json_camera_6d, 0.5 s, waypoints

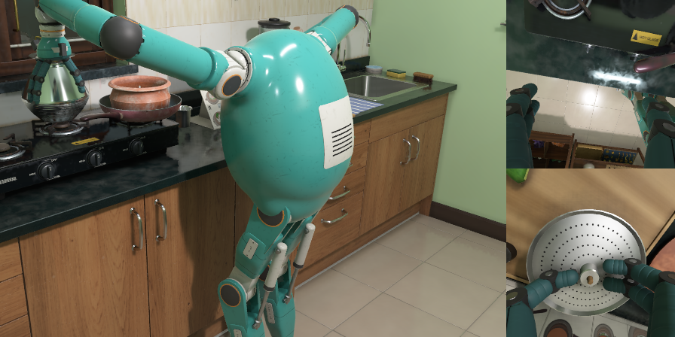R 129 -245 2362, -4 96 28, -20 27 -94, 26, tips 0 -22 130, 12 21 131, -12 21 130. L -511 -199 1491, -3 93 36, 59 -28 76, 126, tips 0 75 145, 12 -74 147, -12 -74 147. Base. Camera 661, 3 -93 -36
{"right": {"position": [0.129, -0.245, 2.362], "rotation": [0.979, 0.096, -0.179, -0.198, 0.268, -0.943], "gripper": 0.026, "thumb": [0.000, -0.022, 0.130], "index": [0.012, 0.021, 0.131], "middle": [-0.012, 0.021, 0.130]}, "left": {"position": [-0.511, -0.199, 1.491], "rotation": [-0.809, -0.236, 0.539, 0.588, -0.275, 0.761], "gripper": 0.126, "thumb": [0.000, 0.075, 0.145], "index": [0.012, -0.074, 0.147], "middle": [-0.012, -0.074, 0.147]}, "base": [0.000, 0.000, 0.000]}

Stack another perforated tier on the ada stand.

{"right": {"position": [0.129, -0.245, 2.362], "rotation": [0.979, 0.095, -0.179, -0.198, 0.268, -0.943], "gripper": 0.016, "thumb": [0.000, -0.021, 0.129], "index": [0.012, 0.011, 0.131], "middle": [-0.012, 0.012, 0.130]}, "left": {"position": [-0.511, -0.199, 1.491], "rotation": [-0.808, -0.236, 0.539, 0.588, -0.275, 0.761], "gripper": 0.126, "thumb": [0.000, 0.075, 0.145], "index": [0.012, -0.074, 0.147], "middle": [-0.012, -0.074, 0.147]}, "base": [0.000, 0.000, 0.000]}
